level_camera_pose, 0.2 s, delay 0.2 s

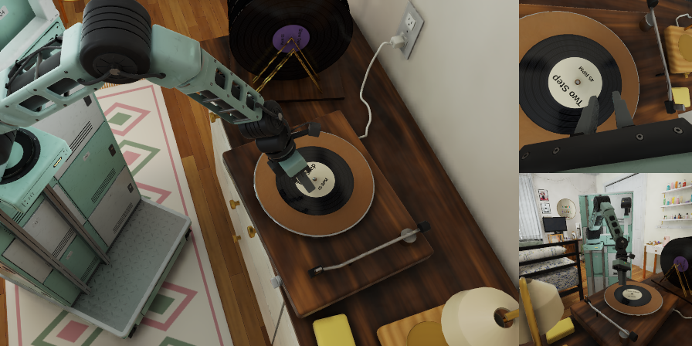R 132 944 507, 51 84 -20, 35 -42 -84, 24. Camera 1090, 2 87 49, 100 -2 0
R533736377551584480535458416024

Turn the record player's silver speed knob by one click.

R523737365553585498516487402021
